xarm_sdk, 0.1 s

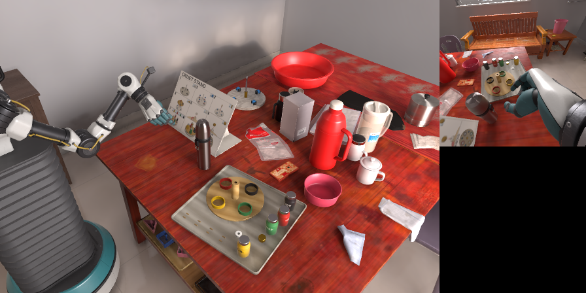R 550 -385 319, 58 -25 -78, -40 -92 0, 18, tips 15 24 124, 15 70 126, 7 43 74, -10 40 66, -22 39 60. Base. Camera -89 -1350 1124, 53 56 -64, 73 -69 0
arm.set_servo_cartesian([550.2, -385.4, 319.3, 180.0, -39.1, -23.4])
arm.set_gripper_position(157)
arm.move_thumb(15.1, 23.8, 124.2)
arm.move_index(15.1, 70.0, 125.8)
arm.move_middle(6.7, 43.1, 73.8)
arm.move_ring(-9.8, 40.3, 65.8)
arm.move_little(-21.5, 38.6, 59.7)
base.move(0.0, 0.0, 0.0)

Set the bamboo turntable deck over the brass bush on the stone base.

arm.set_servo_cartesian([551.3, -384.9, 318.8, 179.9, -39.1, -23.3])
arm.set_gripper_position(156)
arm.move_thumb(15.3, 23.1, 124.3)
arm.move_index(15.1, 69.5, 125.7)
arm.move_middle(6.6, 43.2, 74.0)
arm.move_ring(-9.8, 40.3, 66.0)
arm.move_little(-21.3, 38.6, 59.7)
base.move(-5.4, -46.1, 2.0)
